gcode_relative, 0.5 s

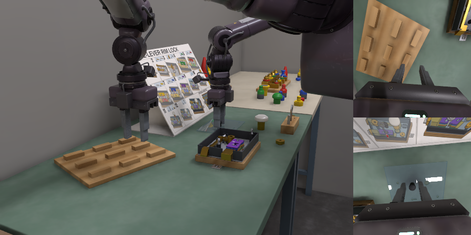R 537 -100 870, 0 0 -100, 38 -92 0, 34. L 446 296 942, 0 -1 -100, -93 -37 1, 39. Base. Camera -214 708 1208, 74 -61 -28, -64 -77 -2

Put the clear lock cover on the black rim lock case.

T1 G91 G1 X0.0 Y0.0 Z0.0 A0.0 B0.0 C0.0 S0.0
